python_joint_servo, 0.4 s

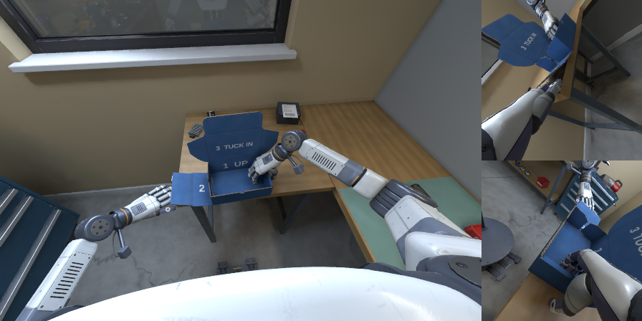R joints 40 39 -54 90 81 -72 -60, 493 -152 881, 1 -8 -100, -7 99 -8, 60, tips 15 9 124, 22 85 126, 4 85 125, -13 85 121, -28 87 109. L joints -19 38 1 111 68 -45 -65, 422 281 843, 34 -2 -94, -52 83 -21, 29, tips 56 -104 74, 27 -143 97, 4 -153 102, -17 -145 97, -40 -123 85. Torso joints 797. Base. Head -7 52. Camera 123 -8 1502, 61 -7 -79, -12 -99 0
right.servo_j([0.700, 0.686, -0.938, 1.576, 1.417, -1.251, -1.039])
right.gripper.move(0.060)
right.move_thumb(0.015, 0.009, 0.124)
right.move_index(0.022, 0.085, 0.126)
right.move_middle(0.004, 0.085, 0.125)
right.move_ring(-0.013, 0.085, 0.121)
right.move_little(-0.028, 0.087, 0.109)
left.servo_j([-0.340, 0.656, 0.017, 1.932, 1.192, -0.794, -1.126])
left.gripper.move(0.029)
left.move_thumb(0.056, -0.104, 0.074)
left.move_index(0.027, -0.143, 0.097)
left.move_middle(0.004, -0.153, 0.102)
left.move_ring(-0.017, -0.145, 0.097)
left.move_little(-0.040, -0.123, 0.085)
torso.move(0.797)
base.move(0.000, 0.000, 0.000)
head.move(-0.117, 0.909)

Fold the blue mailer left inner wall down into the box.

right.servo_j([0.700, 0.678, -0.955, 1.564, 1.392, -1.252, -1.033])
right.gripper.move(0.063)
right.move_index(0.021, 0.085, 0.126)
right.move_middle(0.004, 0.088, 0.126)
left.servo_j([-0.264, 0.716, 0.004, 1.938, 1.285, -0.921, -1.052])
left.move_thumb(0.055, -0.104, 0.074)
left.move_ring(-0.018, -0.144, 0.098)
left.move_little(-0.040, -0.123, 0.084)
